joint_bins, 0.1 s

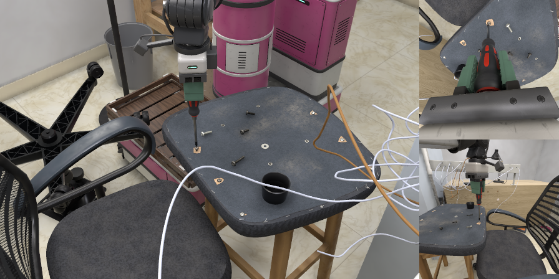R joints -37 98 114 114 0 -98 76, 549 453 842, -1 0 -100, -64 -77 0, 30. Camera 1015 1031 1399, -48 -55 -69, -75 67 -1

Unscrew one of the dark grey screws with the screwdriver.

128 128 128 128 128 128 171 0
